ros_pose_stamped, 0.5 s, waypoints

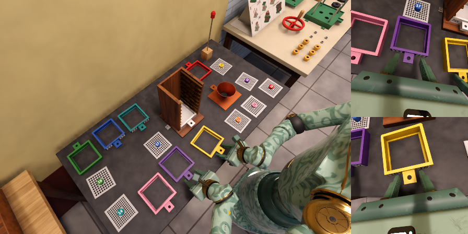R 400 128 19, 62 10 -77, 15 -99 0, 50. L 414 328 58, 64 0 -77, 0 -100 0, 54. Base. Camera 351 476 895, 34 -32 -88, -70 -72 -1
right_pose: {position: {x: 0.4001, y: 0.1276, z: 0.0195}, orientation: {x: -0.939, y: -0.070, z: -0.335, w: 0.027}}
right_gripper: {position: 0.0499}
left_pose: {position: {x: 0.4140, y: 0.3283, z: 0.0582}, orientation: {x: 0.940, y: 0.003, z: 0.342, w: 0.001}}
left_gripper: {position: 0.0538}
base: {forward: 0.0000, left: 0.0000, turn_left: 0.000}

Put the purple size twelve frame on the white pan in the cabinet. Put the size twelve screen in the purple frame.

right_pose: {position: {x: 0.4101, y: 0.1007, z: 0.0652}, orientation: {x: -0.936, y: -0.119, z: -0.328, w: 0.041}}
left_pose: {position: {x: 0.4140, y: 0.3283, z: 0.0584}, orientation: {x: 0.940, y: 0.003, z: 0.342, w: 0.001}}
base: {forward: 0.0000, left: -0.0002, turn_left: 0.000}
